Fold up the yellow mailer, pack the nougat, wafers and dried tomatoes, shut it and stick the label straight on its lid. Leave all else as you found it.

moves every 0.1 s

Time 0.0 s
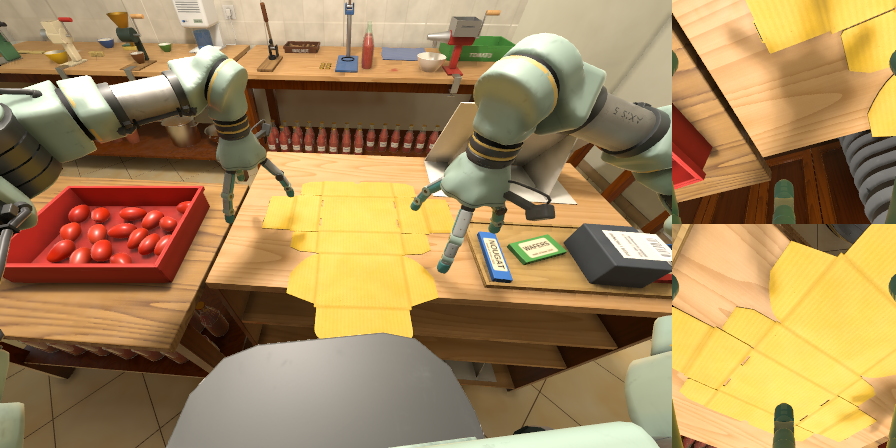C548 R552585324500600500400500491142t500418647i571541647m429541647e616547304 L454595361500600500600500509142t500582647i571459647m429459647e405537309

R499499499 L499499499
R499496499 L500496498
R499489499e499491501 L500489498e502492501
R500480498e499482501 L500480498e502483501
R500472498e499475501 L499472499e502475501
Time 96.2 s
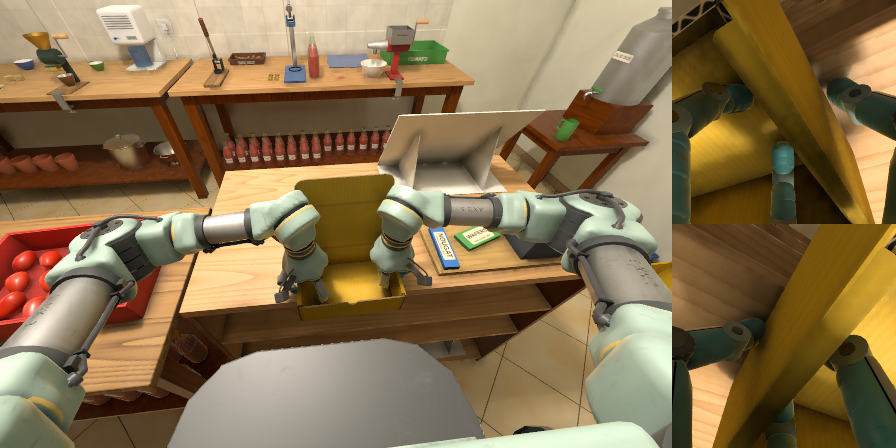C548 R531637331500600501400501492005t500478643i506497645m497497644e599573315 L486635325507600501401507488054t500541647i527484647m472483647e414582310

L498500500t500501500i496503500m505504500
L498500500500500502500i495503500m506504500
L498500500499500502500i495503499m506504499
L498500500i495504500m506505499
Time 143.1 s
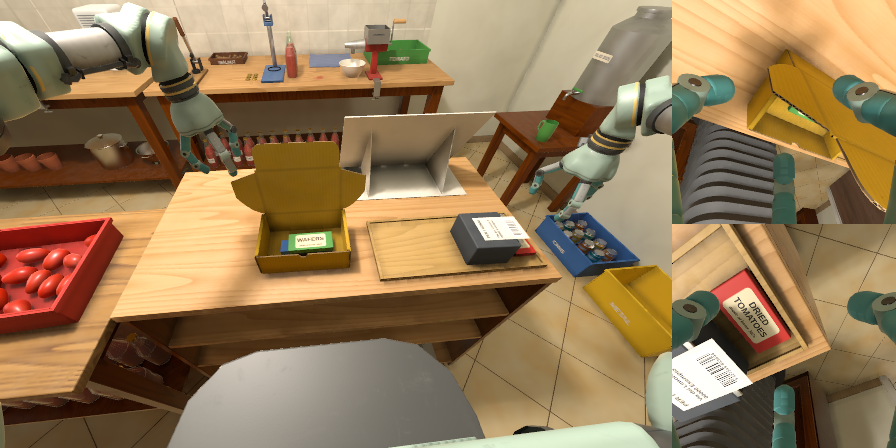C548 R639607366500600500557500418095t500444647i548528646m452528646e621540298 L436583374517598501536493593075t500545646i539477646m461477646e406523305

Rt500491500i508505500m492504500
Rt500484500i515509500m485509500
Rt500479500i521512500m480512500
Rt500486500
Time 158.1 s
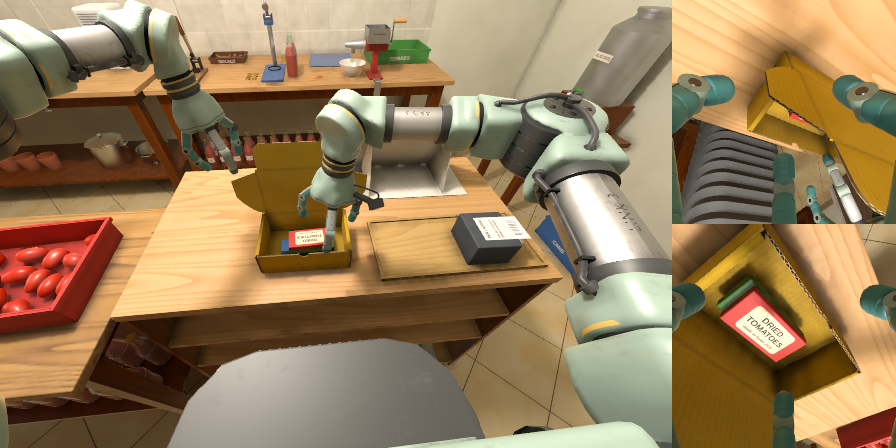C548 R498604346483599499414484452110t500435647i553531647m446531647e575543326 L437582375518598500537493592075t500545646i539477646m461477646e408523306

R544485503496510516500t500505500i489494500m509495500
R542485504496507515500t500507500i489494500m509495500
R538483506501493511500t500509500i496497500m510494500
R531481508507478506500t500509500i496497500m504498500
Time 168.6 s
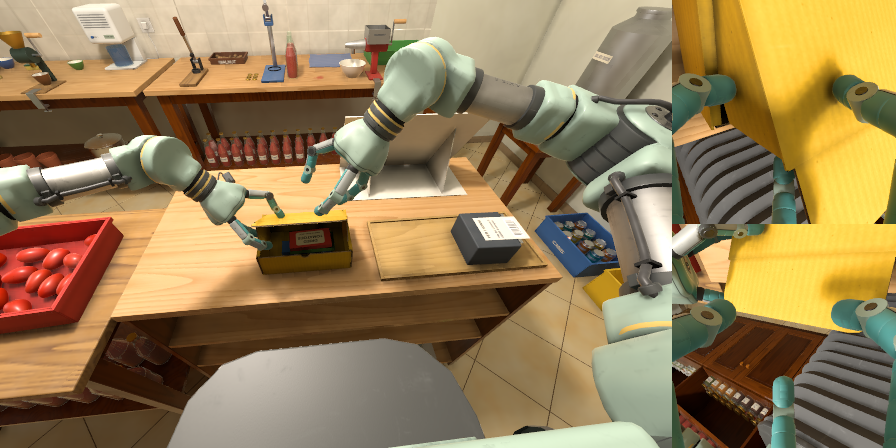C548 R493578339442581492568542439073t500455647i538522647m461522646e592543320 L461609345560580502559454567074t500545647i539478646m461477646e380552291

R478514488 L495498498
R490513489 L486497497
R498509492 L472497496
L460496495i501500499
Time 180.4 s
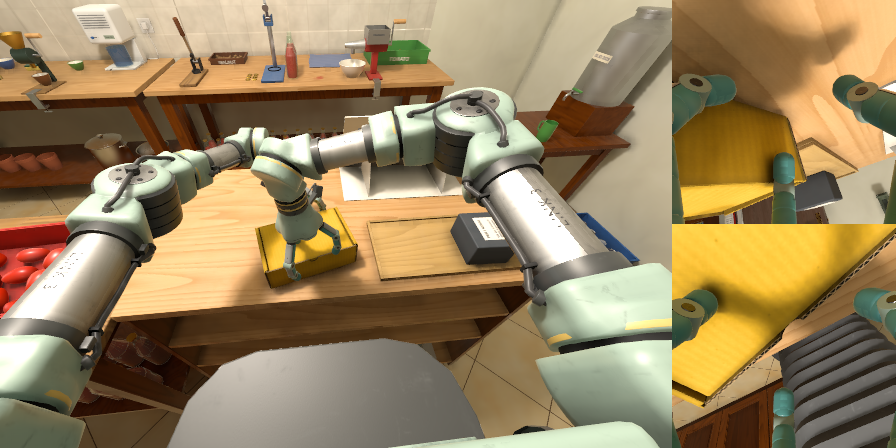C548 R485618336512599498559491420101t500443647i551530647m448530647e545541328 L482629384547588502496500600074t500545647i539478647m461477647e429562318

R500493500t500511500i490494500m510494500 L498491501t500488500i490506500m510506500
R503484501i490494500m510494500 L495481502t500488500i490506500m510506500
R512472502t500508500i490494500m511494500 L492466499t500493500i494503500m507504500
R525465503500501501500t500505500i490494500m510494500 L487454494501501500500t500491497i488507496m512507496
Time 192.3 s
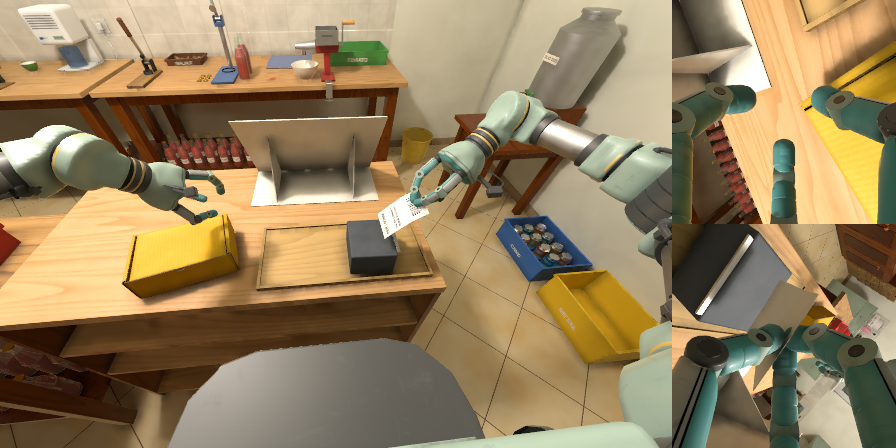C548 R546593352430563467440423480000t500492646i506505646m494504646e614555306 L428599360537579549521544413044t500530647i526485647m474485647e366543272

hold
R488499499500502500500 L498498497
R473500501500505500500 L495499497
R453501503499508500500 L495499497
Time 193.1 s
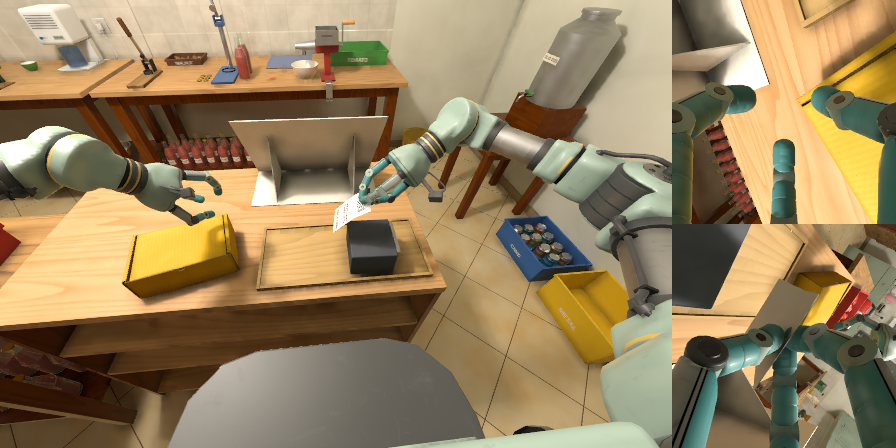C548 R514594356425562478437422495000t500492646i506505646m494504646e605559313 L426599359537579549521544413044t500530647i526485647m474485647e366543271

R427501505497514502500
R427501505497514502500
R428502506497514502500
R428502505497513503500
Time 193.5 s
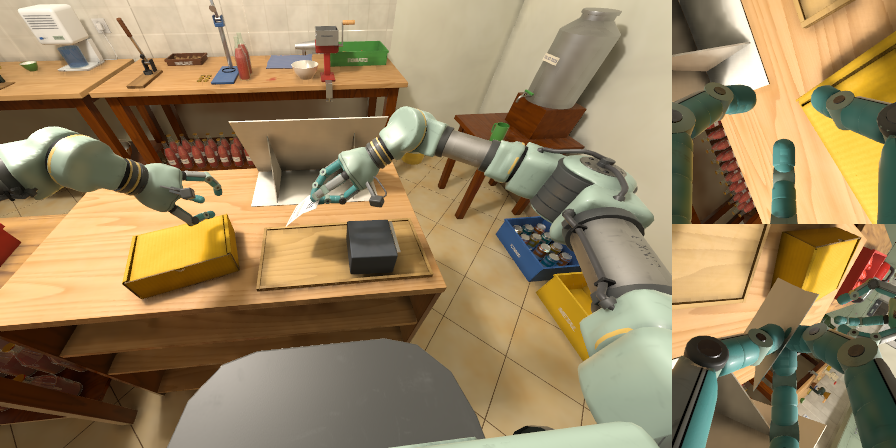C548 R487595359420559489440421509000t500492646i506505646m494504646e592561320 L426599359537579549521544413044t500530647i526485647m474485647e366543271

R428502506497513503500
R428502505497513503500
R430501505498513503500
R442501504498511503500
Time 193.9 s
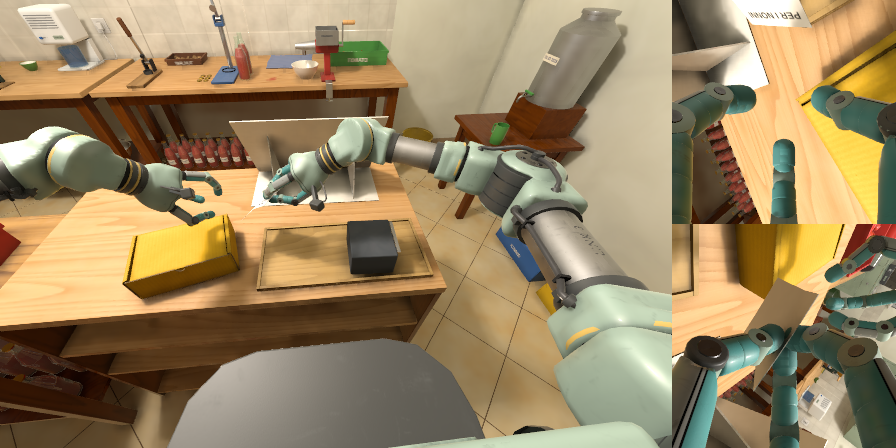C548 R460596361417556499445419522000t500492646i506505646m494504646e573562326 L426599359537579549521544413044t500530647i526485647m474485647e366543271

R458500503499509503500
R478500502
hold
R501499500500501500500
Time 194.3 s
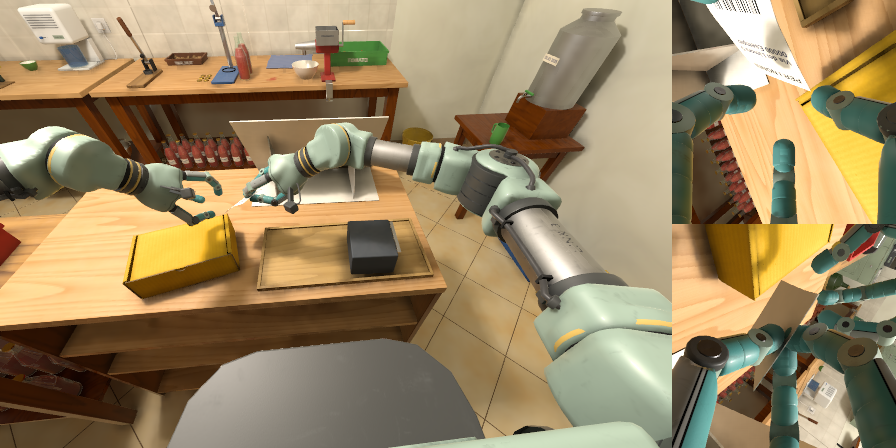C548 R452596362416554503448418526000t500492646i506505646m494504646e565563328 L427599359538579549521544413044t500530647i526485647m474485647e366543271

hold
hold
hold
hold
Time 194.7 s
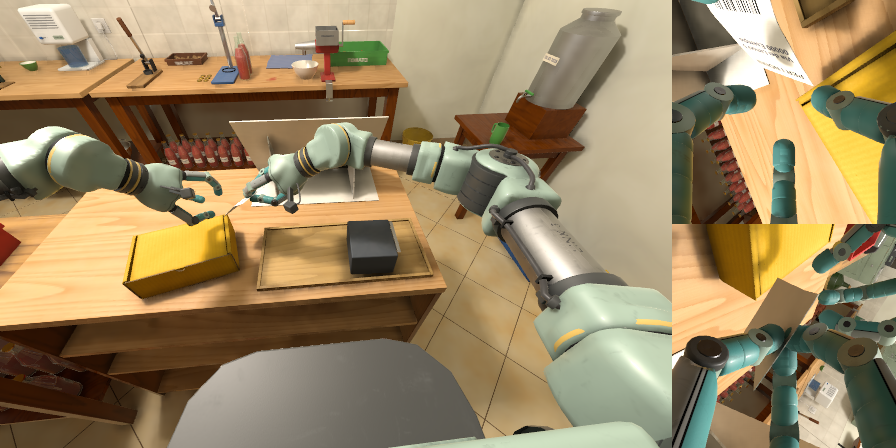C548 R452596362416555504448419526000t500492646i506505646m494504646e565562328 L426599359538579549521544413044t500530647i526485647m474485647e366543271

R501498498 B499501499
B498506495
B495512491
B493519486
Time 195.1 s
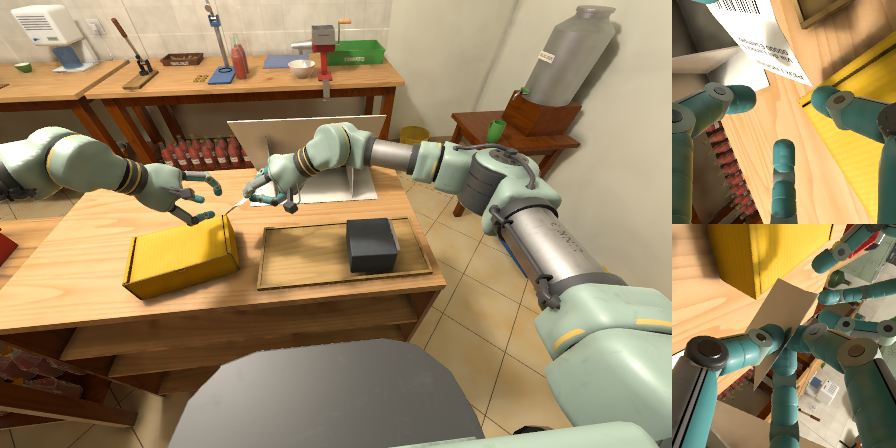C548 R452596362416554503448418526000t500492646i506505646m494504646e564562328 L426599359537579549521544413044t500530647i526485647m474485647e365543270

B490525481
B488532476
B486538472
B484543468
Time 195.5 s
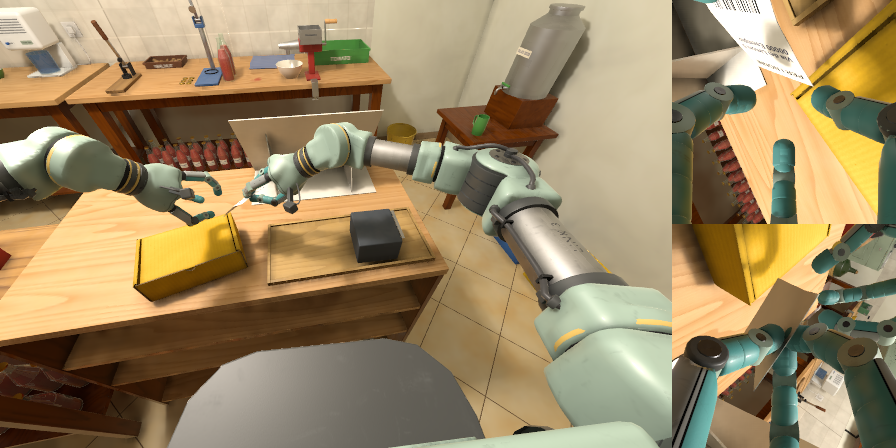C548 R452596362416554504448418526000t500492646i506505646m494504646e565562330 L426599359537579549521544413044t500530647i526485647m474485647e367543270

B482548464
B480552461
B479556458
B479560456
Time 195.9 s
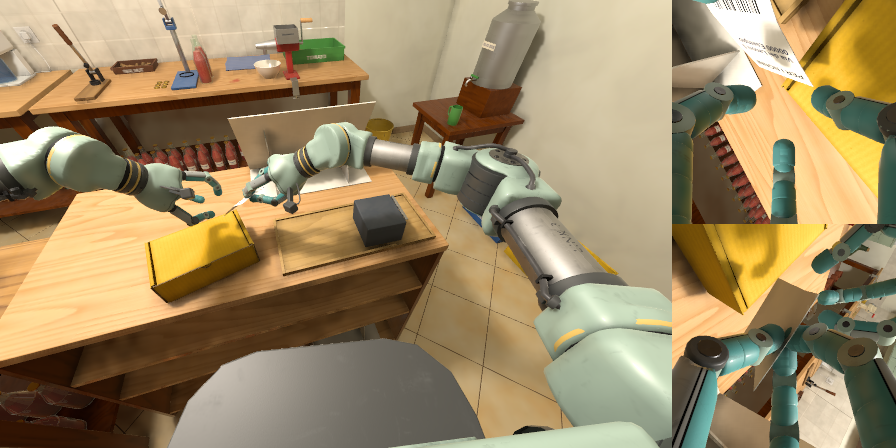C548 R452596362416554504448418526000t500492646i506505646m494504646e565562331 L426599359537579549521544413044t500530647i526485647m474485647e368543270

B478563453
B477565452
B476566451
B476567450
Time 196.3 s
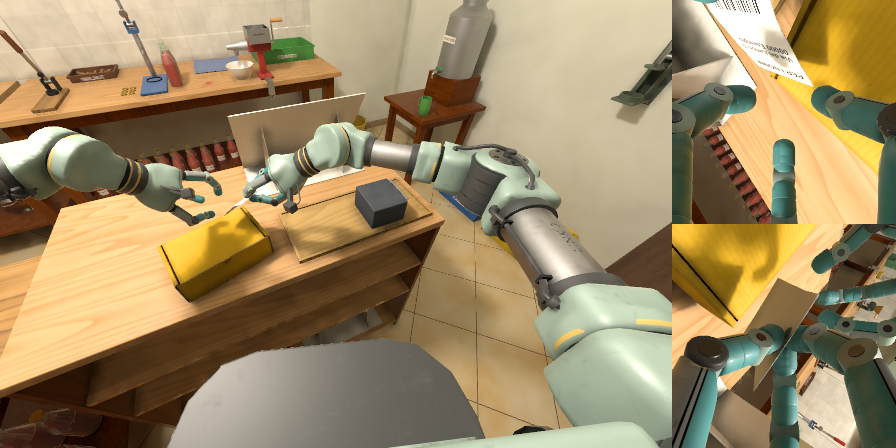C548 R452596362416555504448419526000t500492646i506505646m494504646e566562331 L426599359538579549521544413044t500530647i526485647m474485647e368543271

B476568449
B476567450
B476565451
B477564453
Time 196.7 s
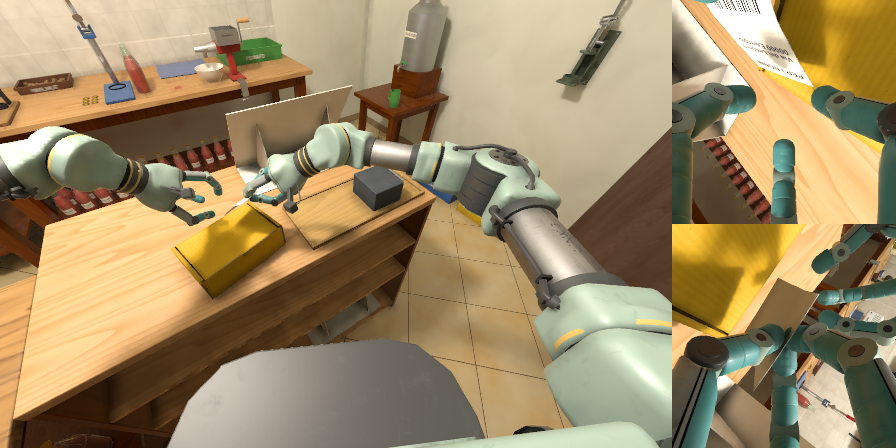C548 R452596363416555504448419526000t500492646i506505646m494504646e566563331 L426599359538579549521544413044t500530647i526485647m474485647e369543271

B478562455
B479558457
B480554459
B482550462
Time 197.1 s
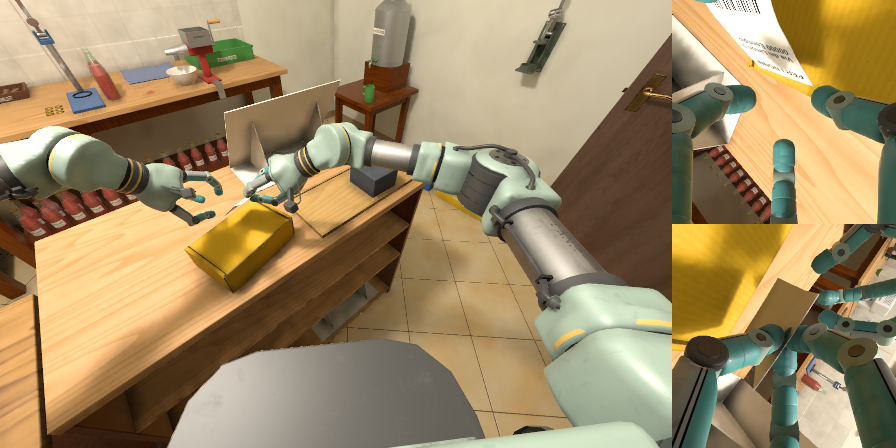C548 R452596363416555504448419526000t500492646i506505646m494504646e566563331 L427599359538579549521544413044t500530647i526485647m474485647e369543271

B484545466
B485540471
B487534475
B489528479
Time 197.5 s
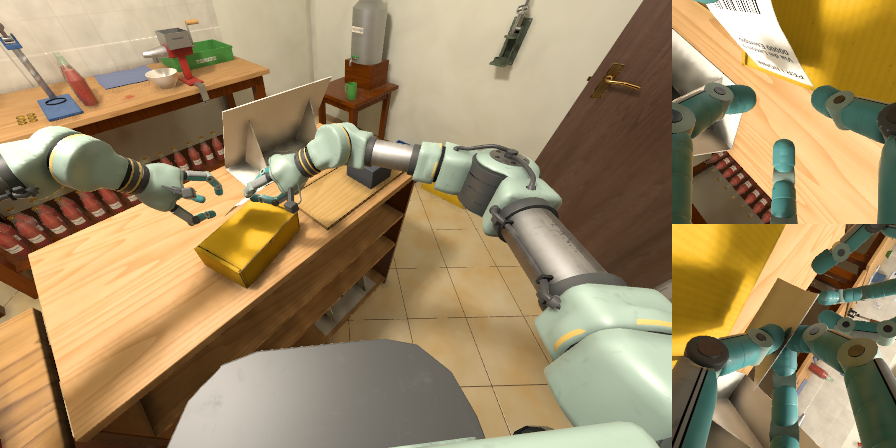C548 R452596363416555504448419526000t500492646i506505646m494504646e566563330 L427599359538579549521544413044t500530647i526485647m474485647e368543272

B491522483
B494515488
L502498499 B497509493
hold
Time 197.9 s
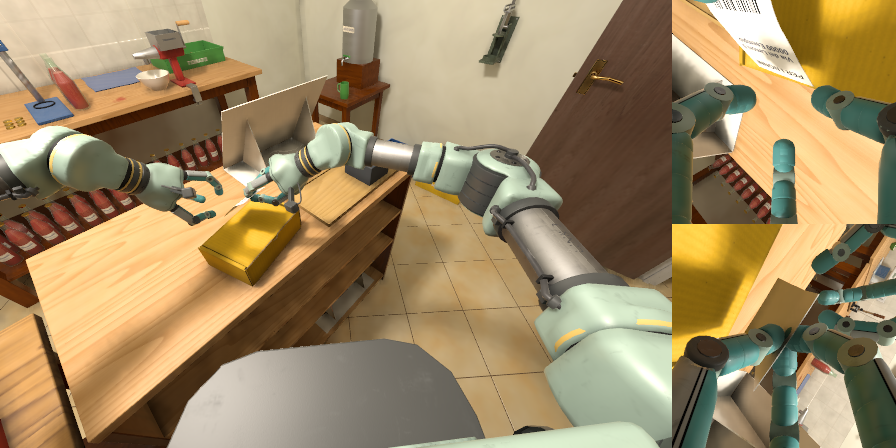C548 R453596363416555504448419526000t500492646i506505646m494504646e566563329 L427599359538579549521544413044t500530647i526485647m474485647e367543272

hold
hold
hold
hold
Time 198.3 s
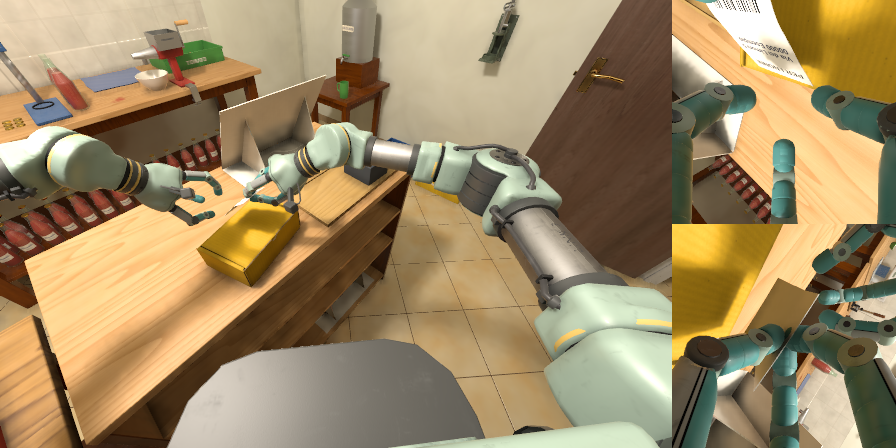C548 R452596362416554504448419526000t500492646i506505646m494504646e564562328 L426599359537579549521544413044t500530647i526485647m474485647e366543271

hold
hold
hold
hold
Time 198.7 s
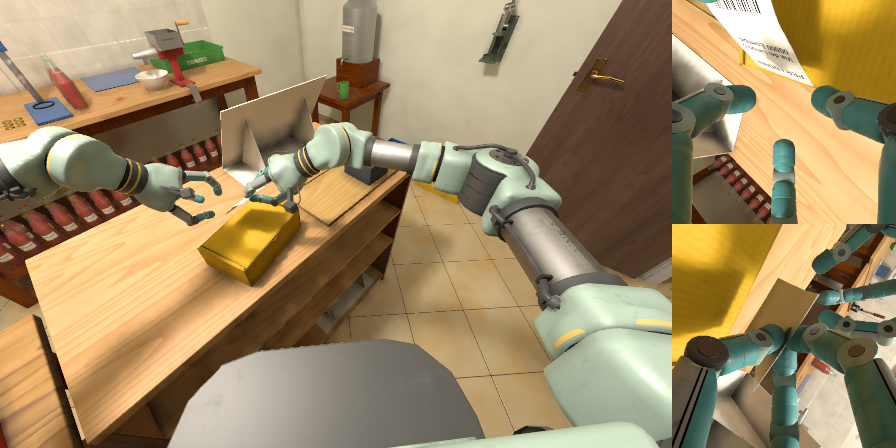C548 R452596362416555504448419526000t500492646i506505646m494504646e565562328 L426599359538579549521544413044t500530647i526485647m474485647e366543271

R501504499
R500510499
R499517499
R499520499
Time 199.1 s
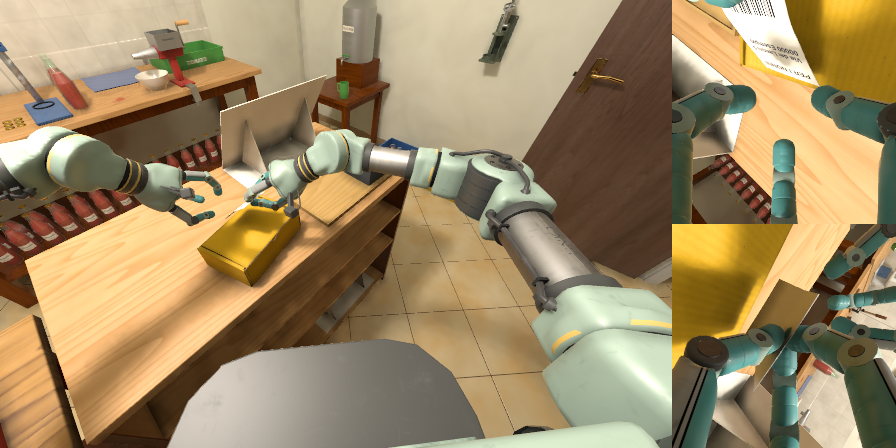C548 R451601362416555503448419526000t500492646i506505646m494504646e564565328 L426599359538579549521544413044t500530647i526485647m474485647e366543271

R501519498
R503516497
R506512496
R506508496
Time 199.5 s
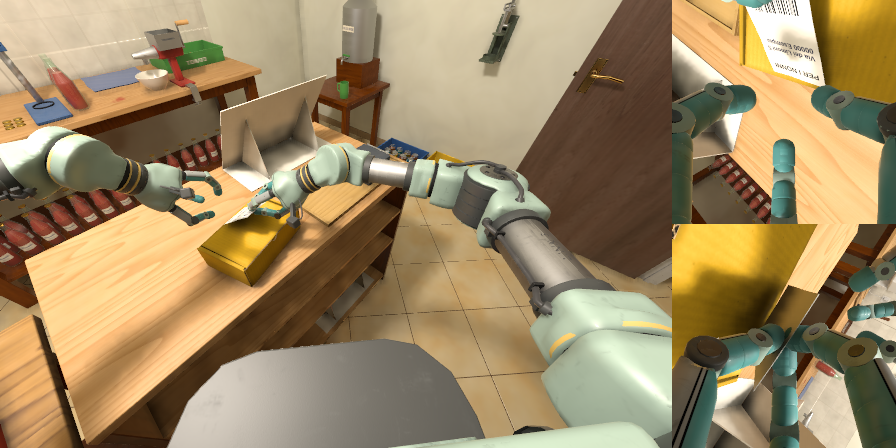C548 R452607362416555503448419526000t500492646i506505646m494504646e564569327 L426599359538579549521544413044t500530647i526485647m474485647e366543271

R505504497
R503501498
hold
hold
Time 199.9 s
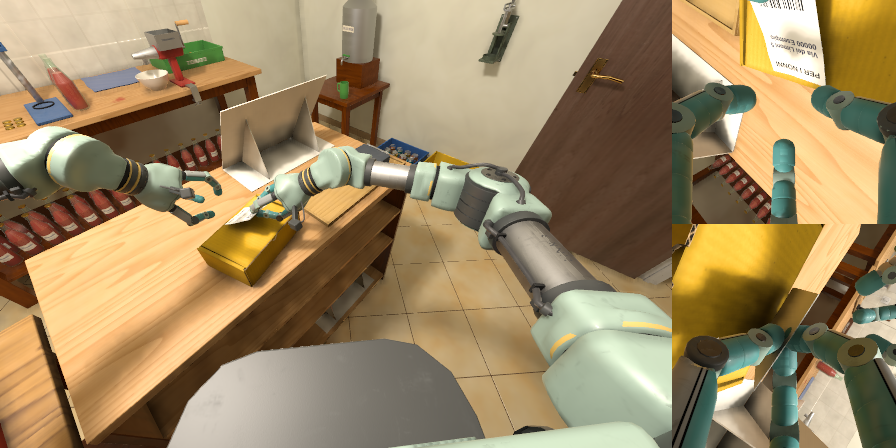C548 R453608362416555504448419526000t500492646i506505646m494504646e565570327 L426599359538579549521544413044t500530647i526485647m474485647e366543271

hold
hold
hold
R502498499
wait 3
L503502507
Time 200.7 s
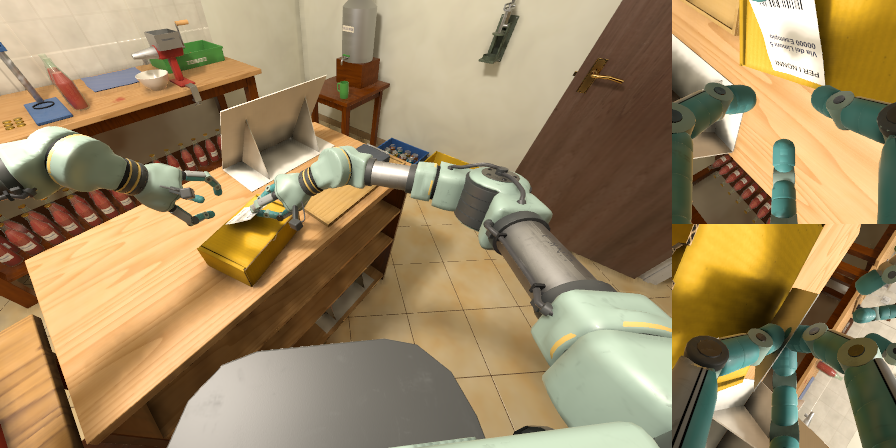C548 R453608362416555504448419526000t500492646i506505646m494504646e565570327 L426599359538579549521544413044t500530647i526485647m474485647e366543271

L505507516
L509513529
L512517537500501500500
L515520533
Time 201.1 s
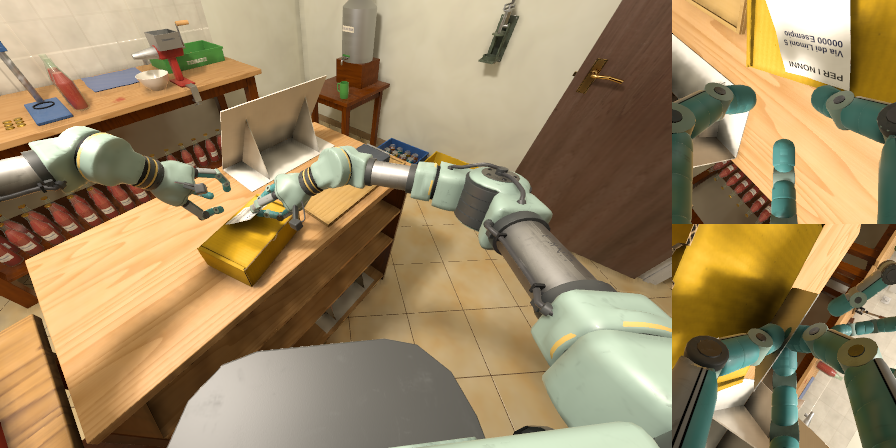C548 R453608362416555504448419526000t500492646i506505646m494504646e565570327 L429603368538579549521544413044t500530647i526485647m474485647e371545280

L515520523
L513517512
L510515505
L507513501
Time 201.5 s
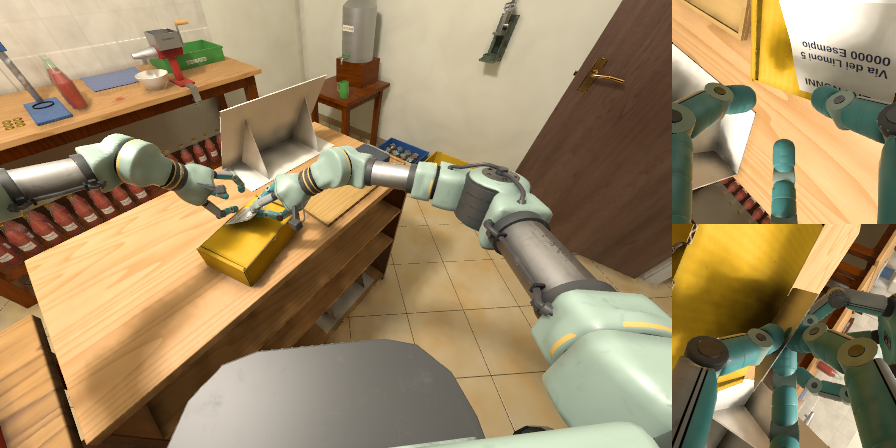C548 R453608362416555504448419526000t500492646i506505646m494504646e565570327 L433611375538579548520544412044t500530647i526485647m474485647e376549286

R500498498 L505512499
R500498499 L504511498
L504511497
L503509497
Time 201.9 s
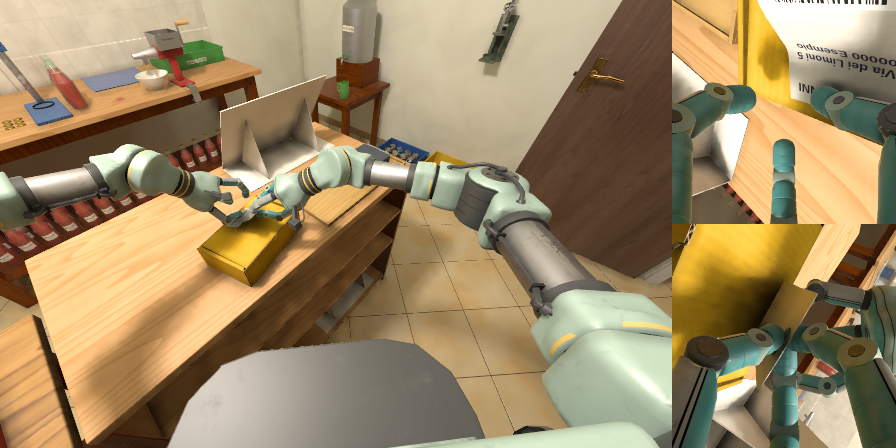C548 R453608362416555504448419526000t500492646i506505646m494504646e565570327 L434615375538579549520544413043t500528646i526485647m474485647e377552287

R501498499 L503508497t500502501
R501498499 Lt500504502
Lt500507503
Lt500509503
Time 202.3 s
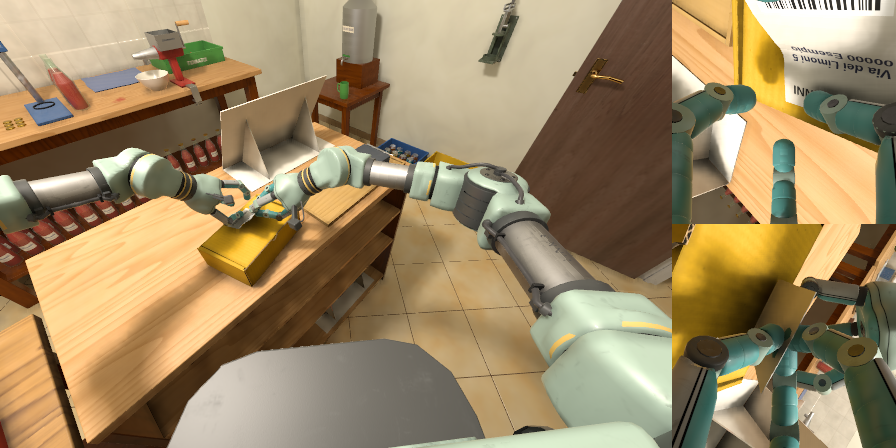C548 R453608362416555504448419526000t500492646i506505646m494504646e565570327 L435616375538578549520544413040t500524645i526485647m474485647e377552288

Lt500510504
Lt500511504
Rt500505498i494496497m506496497 Lt500513504
Rt500502499i498499499m502499499
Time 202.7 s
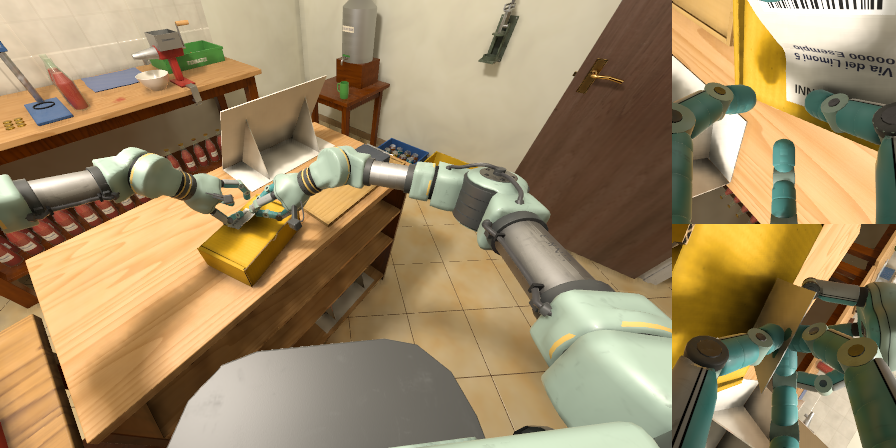C548 R453608362416555504448419526000t500492647i506505646m494504646e564570327 L435616375538578549520544413041t500525645i526485647m474485647e377552288

Rt500499500i501500500m499500500 Lt500514504
Rt500498500i502501500m498501500 Lt500515504
Rt500498499i503502500m497502500
Rt500498499i504503500m496503500 Lt500515503
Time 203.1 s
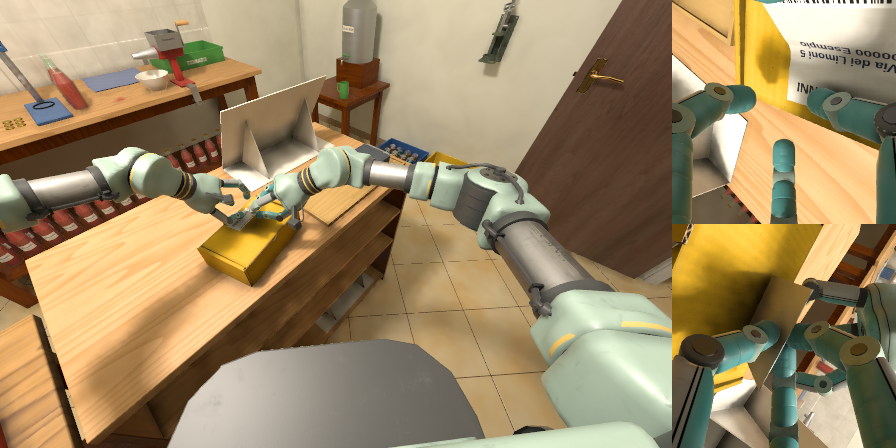C548 R453608362416555504448419526005t500487648i508506646m492505646e565570327 L435616375538578549520544413042t500527646i526485647m474485647e377552288

Rt500490498i511506500m489507500 Lt500516503
Rt500480498i517509500m483510500 Lt500516503
Rt500479497i516508500m484509500 Lt500515503
Rt500483497 Lt500515503
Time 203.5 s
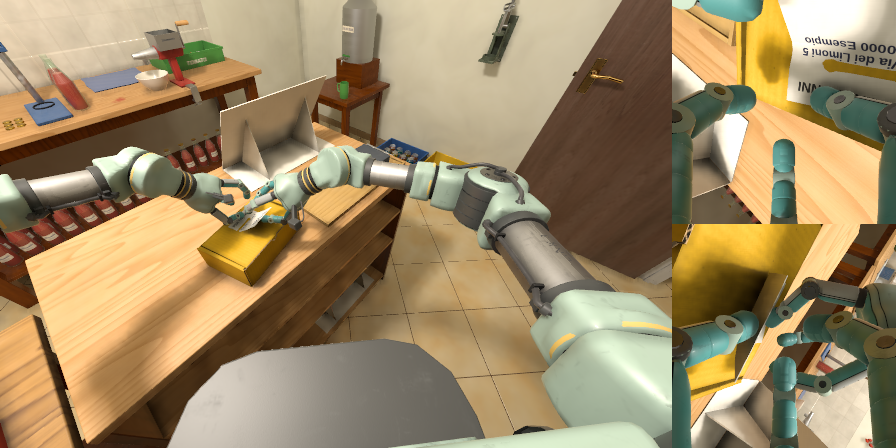C548 R453608362416554504448419526041t500468646i523514646m478513646e564570327 L435616375538578549520545413044t500529646i526485647m474485647e377552288

Rt500491498 Lt500515503
R501499499500501500500t500497499 Lt500515503
Rt500501500
Rt500504501 Lt500515503
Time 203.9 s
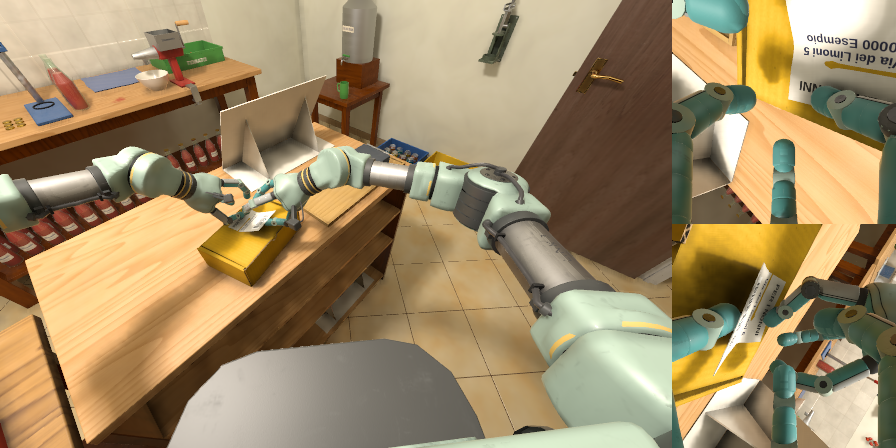C548 R452608362416554504449418526053t500459644i528516646m473516646e565570327 L435616375538578549520545413044t500530646i526485647m474485647e377552288

Rt500505501 Lt500516503
Rt500505502
Rt500505501 Lt500515503
Rt500504501
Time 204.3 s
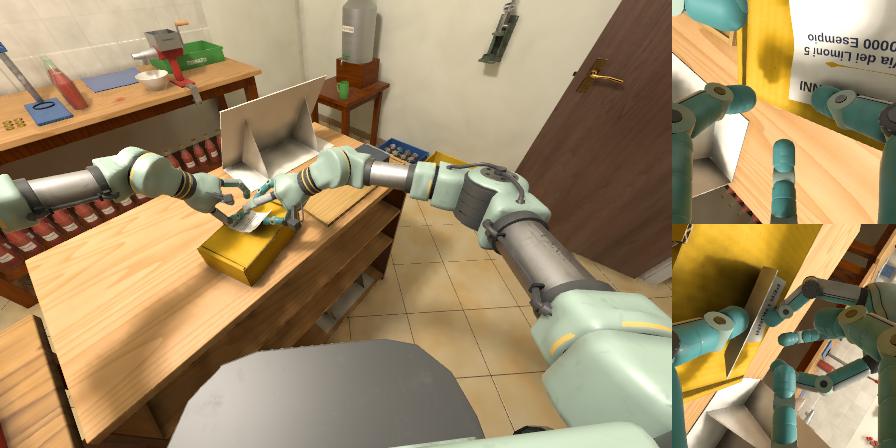C548 R453608362416554504448418526049t500465646i528516646m473516646e565570327 L435616376538578549520545413044t500530646i526485647m474485647e376552288

Rt500504501
hold
Lt500514503
hold
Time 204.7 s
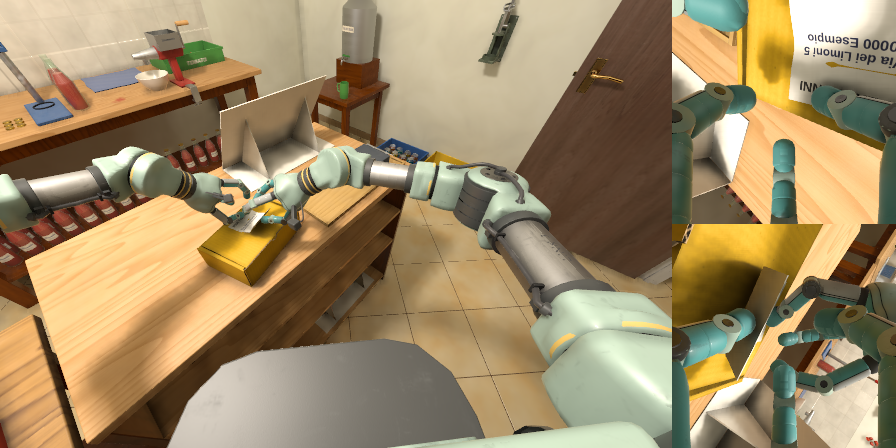C548 R453608362416555504448419526047t500469647i528516646m473516646e564570327 L435616376538578549520545413044t500530646i526485647m474485647e376552288

hold
hold
Rt500499500
Lt500513503
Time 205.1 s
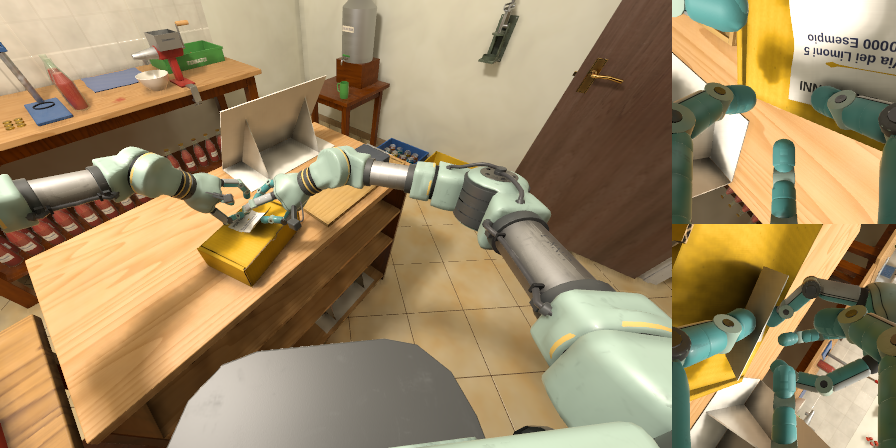C548 R453608362416555504448419526047t500469647i528516646m473516646e564570327 L435616376538578549520545413044t500530646i526485647m474485647e376552288

hold
Rt500499499
hold
hold
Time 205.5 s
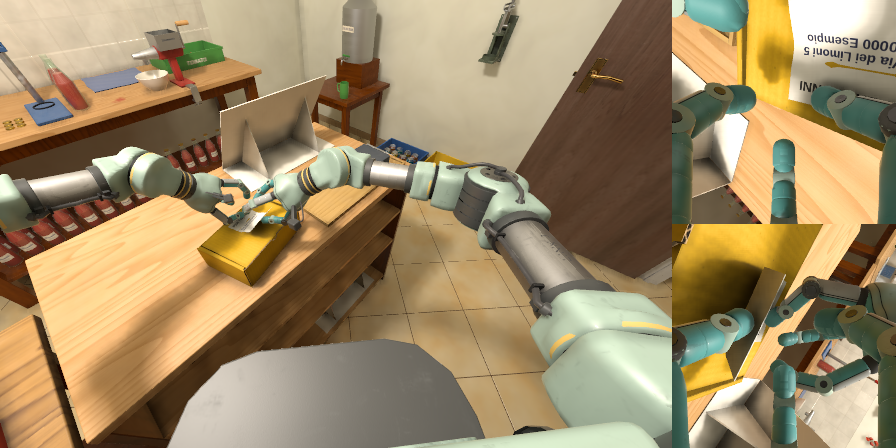C548 R453608362416555504448419526048t500468646i528516646m473516646e564570327 L435616376538578549520545413044t500530646i526485647m474485647e376552288

R502498498
R503498498 Lt500512503
R505499497
R507499495
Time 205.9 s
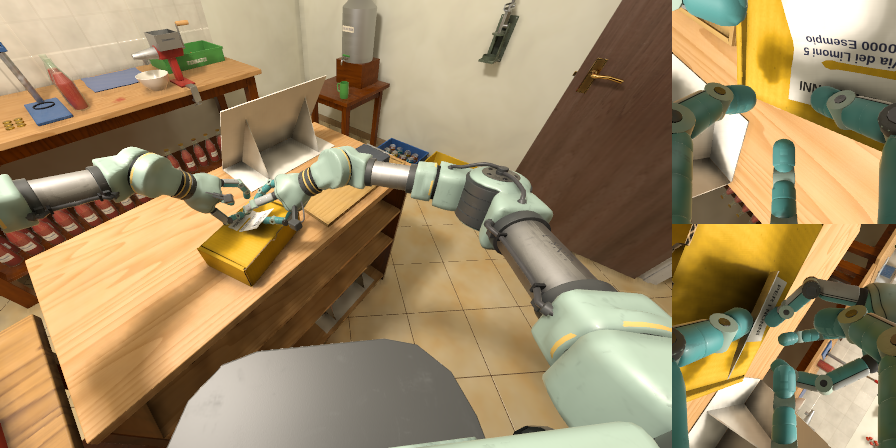C548 R453608362416554504448418526048t500467646i528516646m473516646e565570327 L435616375538578549520545413044t500529646i526485647m474485647e377552288

R510499494
R512498493t500501500 Lt500512503
R514498493
R515497493t500502500
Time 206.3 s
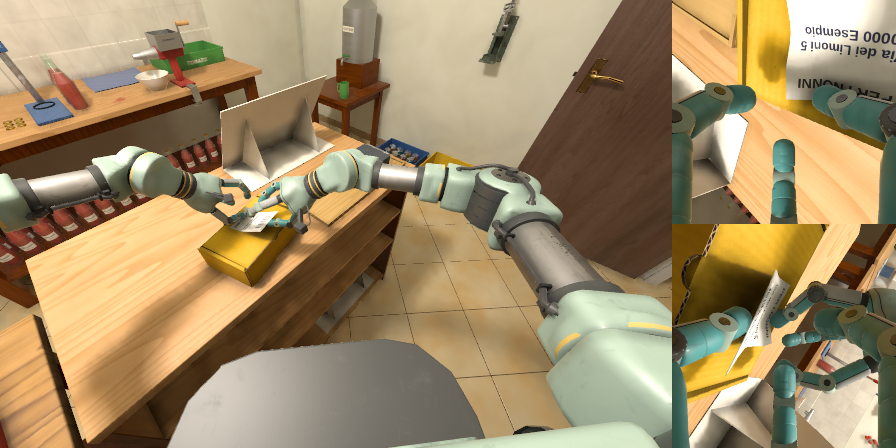C548 R457608360416554505449418526049t500467647i528516646m473516646e569570327 L435616375539578549521544413045t500531646i526485647m474485647e377552288

R517497493 Lt500509503
R518497491
R519498490
R517498491 Lt500508502
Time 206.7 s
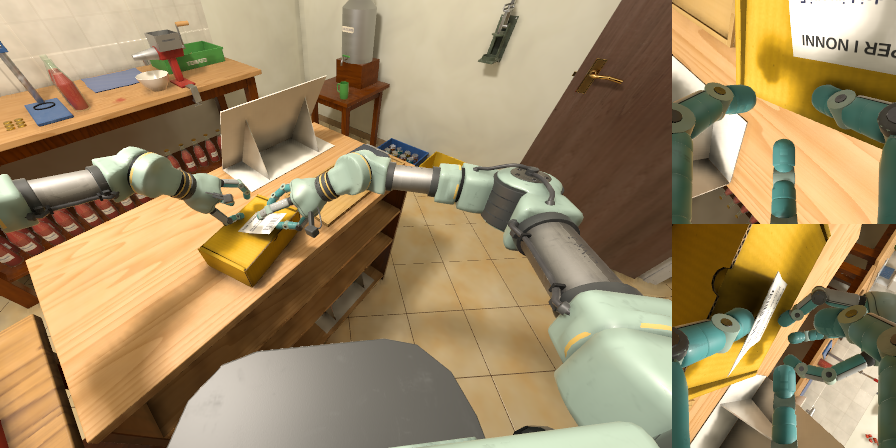C548 R463607357416554505448418526048t500468647i528516646m473516646e575569326 L435616375539578549520544413045t500530647i526485647m474485647e376552288

R513498494
R507499496 Lt500508502
R503499498 Lt500508502
hold
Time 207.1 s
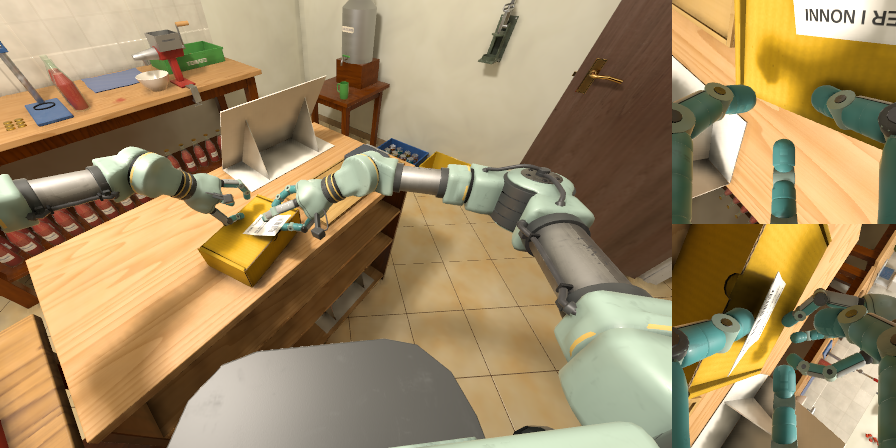C548 R465607356416554504448418526048t500468647i528516646m473516646e579569325 L435616375539579548520544412044t500530646i526485647m474485647e376552288

hold
Lt500507502
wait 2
R500500499
R499500500
hold
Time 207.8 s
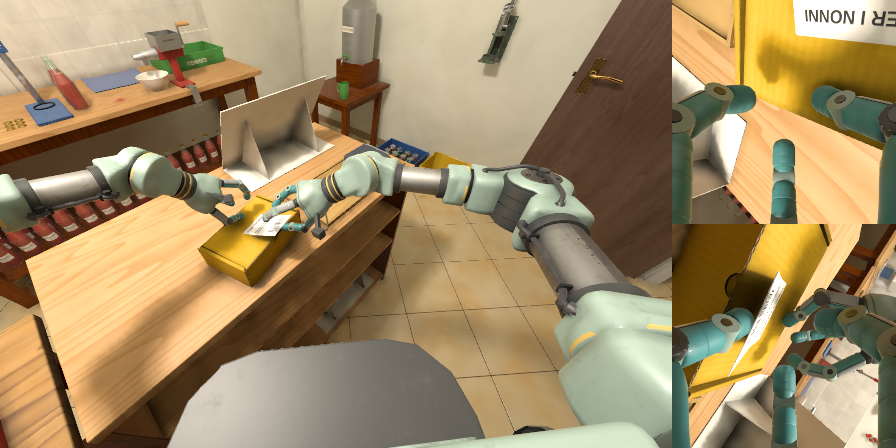C548 R465607356416554504448418526048t500468647i528516646m473516646e579569325 L435616375539579548520544412044t500530646i526485647m474485647e376552288

L500506500
hold
hold
Rt500506500i496498501m503498501 Lt500506503
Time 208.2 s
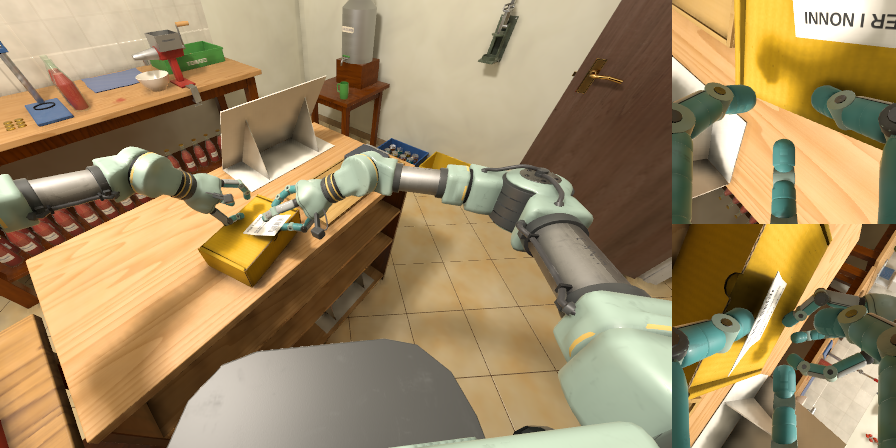C548 R465607356416554504448418526047t500468647i528516646m473516646e579569325 L435616375539579548520544412044t500530646i526485647m474485647e376552289

hold
Rt500506499i496498500m504498500
Rt500506500i495497500m505497500
Rt500505500i495497500m505497500 Lt500507502
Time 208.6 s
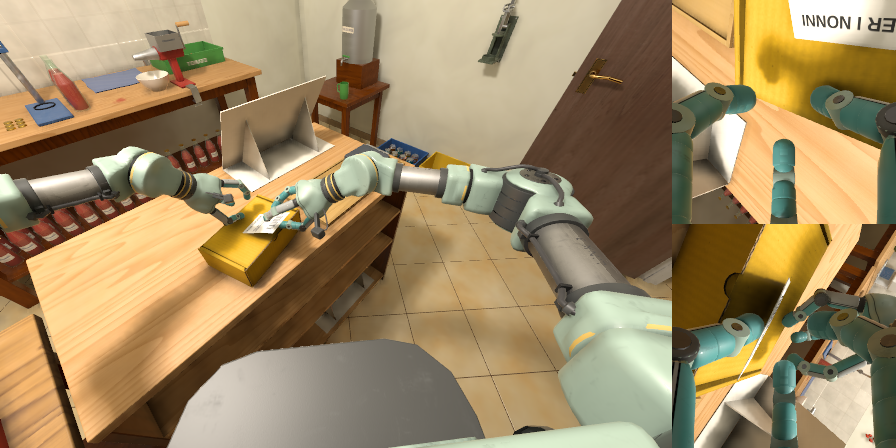C548 R465607356416554504448418526034t500477647i522513647m477513647e579569325 L435616375539579548520544412044t500529647i526485647m474485647e376552289

Rt500505500i495497500m505497500
Rt500505500i495497500m505497500
Rt500505500i495497500m505497500
Rt500505500i495497500m505497500
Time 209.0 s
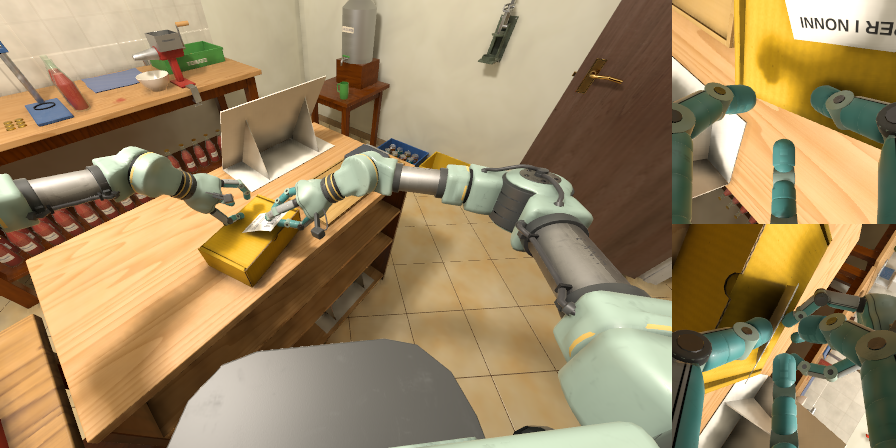C548 R465608356416554504448418526021t500483647i517510647m483510647e579569325 L435616375539579548520544412044t500530647i526485647m474485647e376552289

Rt500505500i495497500m505497500
Rt500505500i495497500m505497500 Lt500507502
Rt500505500i495497500m505497500
Rt500505500i494497500m505497500 Lt500506501
